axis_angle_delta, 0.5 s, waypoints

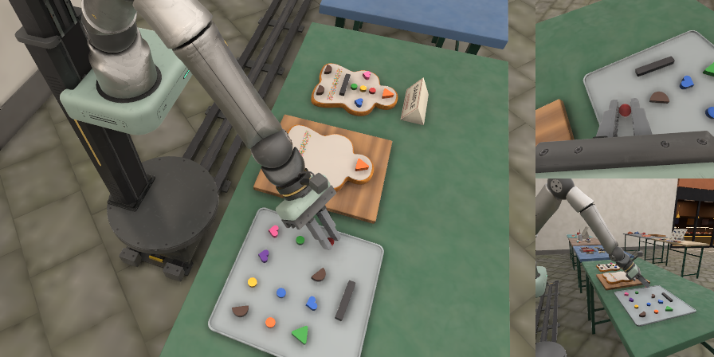R 633 -273 47, 65 -31 -69, -43 -91 0, 17. Camera 624 -662 783, -17 55 -82, 95 31 1

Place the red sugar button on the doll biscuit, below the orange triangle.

position: -0.4 7.2 4.1; rotation: 0.01 -0.01 1.00 4.8; gripper: 1.2
